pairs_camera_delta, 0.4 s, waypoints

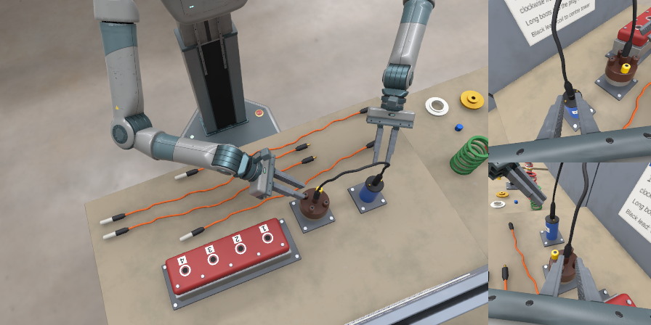R 167 85 1134, 82 36 45, -13 87 -47, 24. L 425 -1 1170, -9 96 28, -97 -15 21, 24. Base. Camera 1260, -7 -44 -90

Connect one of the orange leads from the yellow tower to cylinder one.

R: position x=-114 y=+20 z=-5 rotation rx=-4.1 ry=-26.1 rz=+5.2 grip=+7 | L: position x=+12 y=-30 z=+45 rotation rx=+20.6 ry=+17.3 rz=+2.6 grip=+10 | base forward=+0 left=+0 turn_left=+0.0
